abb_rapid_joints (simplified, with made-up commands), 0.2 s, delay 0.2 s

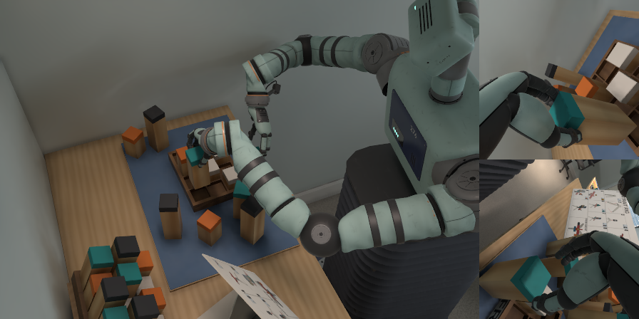R joints 35 58 -19 122 115 -89 -28, 427 -180 154, 30 5 -95, -18 98 0, 58, tips 13 4 105, 18 75 105, 4 74 106. L joints 80 13 -46 71 77 -72 0, 589 -132 201, 32 -4 -95, -22 97 -12, 39, tips 13 -13 105, 19 -64 105, 4 -65 106. Torso joints 214. Base. Camera 641 716 1144, -12 -65 -75, -98 18 1
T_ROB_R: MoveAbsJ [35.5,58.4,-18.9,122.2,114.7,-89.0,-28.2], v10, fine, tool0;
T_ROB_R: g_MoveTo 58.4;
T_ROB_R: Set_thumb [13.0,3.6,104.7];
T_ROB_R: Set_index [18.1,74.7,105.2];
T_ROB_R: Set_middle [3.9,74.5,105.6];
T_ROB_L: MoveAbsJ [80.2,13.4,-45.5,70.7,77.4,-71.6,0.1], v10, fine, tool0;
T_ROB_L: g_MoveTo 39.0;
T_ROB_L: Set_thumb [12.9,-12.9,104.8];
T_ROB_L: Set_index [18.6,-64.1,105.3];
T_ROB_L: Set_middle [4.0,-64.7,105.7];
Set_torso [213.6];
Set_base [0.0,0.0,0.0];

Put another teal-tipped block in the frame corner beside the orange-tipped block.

T_ROB_R: MoveAbsJ [34.7,57.5,-19.3,121.5,113.5,-88.6,-29.4], v40, fine, tool0;
T_ROB_R: g_MoveTo 58.2;
T_ROB_R: Set_thumb [13.0,3.9,104.7];
T_ROB_R: Set_index [18.1,74.9,105.2];
T_ROB_R: Set_middle [3.9,75.2,105.5];
T_ROB_L: MoveAbsJ [78.7,13.3,-46.1,71.4,75.0,-69.8,-0.4], v40, fine, tool0;
T_ROB_L: g_MoveTo 24.3;
T_ROB_L: Set_thumb [14.8,-42.1,96.6];
T_ROB_L: Set_index [17.6,-45.1,100.6];
T_ROB_L: Set_middle [4.1,-52.5,102.6];
Set_base [0.0,-0.1,0.0];
